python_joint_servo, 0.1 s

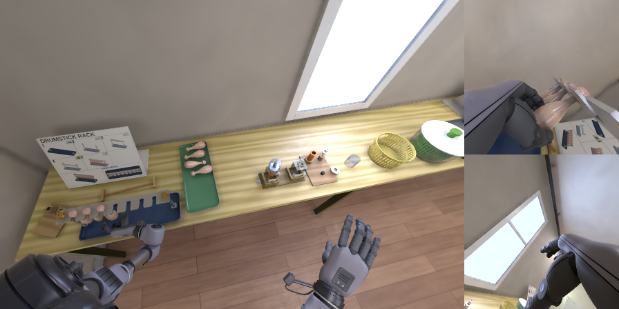R joints -25 3 138 164 14 -164, 447 -165 414, 89 -5 -45, 45 1 89, 96, tips 15 -12 123, 26 105 124, 5 106 125, -16 106 122, -40 102 103. L joints -17 15 43 -60 -91 -121, 82 608 99, 25 97 -1, 97 -25 -4, 37, tips 15 -21 124, 23 -74 125, 5 -72 125, -12 -43 56, -28 -40 51. Torso joints 678. Base. Camera 218 38 938, 45 30 -84, 55 -83 0
right.servo_j([-0.430, 0.053, 2.405, 2.857, 0.241, -2.856])
right.gripper.move(0.096)
right.move_thumb(0.015, -0.012, 0.123)
right.move_index(0.026, 0.105, 0.124)
right.move_middle(0.005, 0.106, 0.125)
right.move_ring(-0.016, 0.106, 0.122)
right.move_little(-0.040, 0.102, 0.103)
left.servo_j([-0.297, 0.258, 0.756, -1.054, -1.588, -2.117])
left.gripper.move(0.037)
left.move_thumb(0.015, -0.021, 0.124)
left.move_index(0.023, -0.074, 0.125)
left.move_middle(0.005, -0.072, 0.125)
left.move_ring(-0.012, -0.043, 0.056)
left.move_little(-0.028, -0.040, 0.051)
torso.move(0.678)
base.move(0.000, 0.000, 0.000)

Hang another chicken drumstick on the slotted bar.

left.servo_j([-0.298, 0.258, 0.759, -1.053, -1.588, -2.119])
left.gripper.move(0.036)
left.move_thumb(0.015, -0.020, 0.124)
left.move_index(0.023, -0.075, 0.126)
left.move_middle(0.005, -0.073, 0.125)
left.move_ring(-0.012, -0.042, 0.056)
left.move_little(-0.027, -0.040, 0.051)
